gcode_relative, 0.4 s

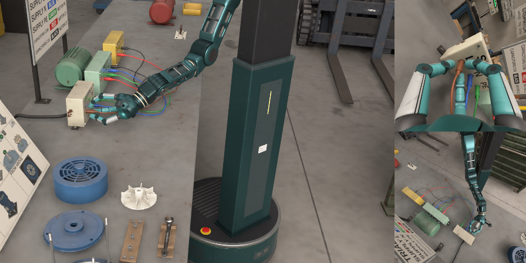R 77 625 53, 63 74 -24, 74 -47 49, 23, tips 0 -21 152, 17 10 152, -17 10 152. Base. Camera -1280 1260 815, 67 -55 -49, -61 -79 5

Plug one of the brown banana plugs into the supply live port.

G91 G1 X-6.3 Y-12.7 Z24.6 A-0.1 B0.3 C-0.2 S18.7
M100 (thumb) 0.0 3.2 -0.6
M100 (index) -3.5 -2.1 -1.2
M100 (middle) 4.1 -2.2 -1.3
